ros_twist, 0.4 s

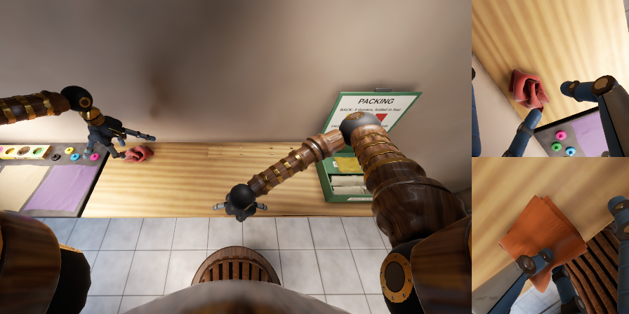R 379 -18 37, 19 0 -98, -98 0 -19, 0, tips 0 -9 182, 117 0 177, 0 10 184, -118 0 176. L 601 524 197, 0 0 -100, -94 -34 0, 49, tips 0 35 179, 145 0 159, 0 -34 179, -144 0 160. Base. Head 0 56. Camera 108 3 872, 56 0 -83, 0 -100 0

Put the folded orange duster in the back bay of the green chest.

right_twist: {linear: {x: 0.027, y: 0.000, z: 0.075}, angular: {x: 0.00, y: -0.04, z: 0.00}}
right_gripper: {position: 0.000}
right_thumb: {thumb_x: 0.000, thumb_y: 0.000, thumb_z: 0.000}
right_index: {index_x: 0.000, index_y: 0.000, index_z: 0.000}
right_middle: {middle_x: 0.000, middle_y: 0.000, middle_z: 0.000}
right_ring: {ring_x: 0.003, ring_y: 0.000, ring_z: 0.000}
left_twist: {linear: {x: 0.000, y: 0.000, z: 0.000}, angular: {x: 0.00, y: 0.00, z: 0.00}}
left_gripper: {position: 0.049}
left_thumb: {thumb_x: 0.000, thumb_y: 0.000, thumb_z: 0.000}
left_index: {index_x: 0.000, index_y: 0.000, index_z: 0.000}
left_middle: {middle_x: 0.000, middle_y: 0.000, middle_z: 0.000}
left_ring: {ring_x: 0.000, ring_y: 0.000, ring_z: 0.000}
cmd_vel: {linear: {x: 0.000, y: 0.000}, angular: {z: 0.000}}
head: {pan: 0.00, tilt: 0.00}
